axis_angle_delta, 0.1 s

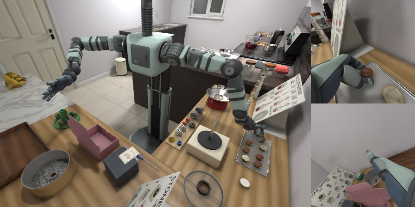R 563 -84 317, 22 97 -11, 97 -23 -10, 24, tips 47 87 62, 22 119 83, 4 128 86, -15 121 82. L 9 775 19, 14 60 -78, 97 -23 0, 20, tips 13 -16 105, 13 -61 106, 5 -36 63, -8 -34 55. Base. Camera 810 564 651, -68 -44 -58, -55 83 2

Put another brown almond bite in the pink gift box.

right position: 0.0 0.0 0.0; gripper: 2.4; thumb: 0.0 0.0 0.0; index: 0.0 0.2 -0.3; middle: 0.0 0.0 0.0; ring: 0.0 0.0 0.0
left position: 0.0 0.0 1.2; gripper: 0.4; thumb: 0.0 -0.6 -0.1; index: 0.0 0.5 -0.1; middle: 0.0 0.0 -0.3; ring: 0.0 0.0 -0.1
base: 0.0 0.0 0.0
